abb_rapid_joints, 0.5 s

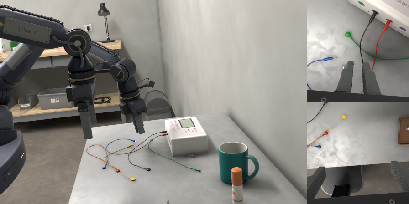R joints -19 23 -17 91 -14 69 8, 474 -227 194, 0 0 -100, 0 -100 0, 110. L joints -23 58 -9 68 -21 57 54, 603 53 66, 13 7 -99, 41 -91 -1, 15. Torso joints 474. Camera 605 -1104 491, 5 96 -27, 99 -8 -10
T_ROB_R: MoveAbsJ [-18.7,22.9,-17.0,91.0,-14.5,68.8,8.4], vmax, fine, tool0;
T_ROB_R: g_MoveTo 110.0;
T_ROB_L: MoveAbsJ [-23.5,57.7,-8.6,67.7,-21.3,56.9,53.8], vmax, fine, tool0;
T_ROB_L: g_MoveTo 14.6;
Set_torso [474.1];

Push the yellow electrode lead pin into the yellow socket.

T_ROB_L: MoveAbsJ [-30.2,52.8,-14.7,80.2,-20.2,51.9,72.6], vmax, fine, tool0;
